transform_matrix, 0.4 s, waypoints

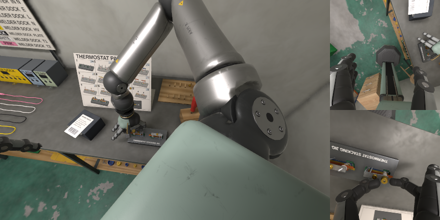R 420 -217 52, 1 1 -100, 64 77 1, 18, tips 0 -19 129, 23 96 135, 0 17 130, -23 96 135. L 398 103 361, 0 0 -100, 0 -100 0, 126, tips 0 76 145, 23 -74 147, 0 -74 147, -23 -74 147. Base. Head -52 52. Camera 101 -60 637, 38 -48 -79, -79 -62 0
right matrix: -0.766 0.643 0.011 0.420 0.643 0.765 0.007 -0.217 -0.004 0.012 -1.000 0.052; gripper: 0.018; thumb: 0.000 -0.019 0.129; index: 0.023 0.096 0.135; middle: 0.000 0.017 0.130; ring: -0.023 0.096 0.135
left matrix: 1.000 0.000 -0.003 0.398 0.000 -1.000 0.001 0.103 -0.003 -0.001 -1.000 0.361; gripper: 0.126; thumb: 0.000 0.076 0.145; index: 0.023 -0.074 0.147; middle: 0.000 -0.074 0.147; ring: -0.023 -0.074 0.147
base: 0.000 0.000 0.000
head: -0.907 0.909

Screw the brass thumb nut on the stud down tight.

right matrix: -0.985 -0.170 0.014 0.419 -0.170 0.985 0.006 -0.217 -0.015 0.003 -1.000 0.052; index: 0.023 0.101 0.130; ring: -0.023 0.102 0.130
left matrix: 1.000 0.000 -0.002 0.398 0.000 -1.000 0.000 0.103 -0.002 0.000 -1.000 0.361
